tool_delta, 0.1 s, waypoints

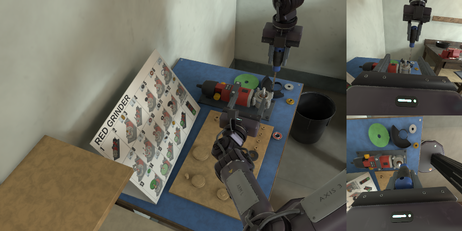R 264 676 794, -2 100 -6, 92 0 -39, 33. L 154 706 658, 43 0 90, 90 0 -43, 75. Base. Camera 898, -9 75 66, 99 12 0

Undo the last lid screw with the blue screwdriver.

R500501504495499416468 L500500500500499500500 B501500500
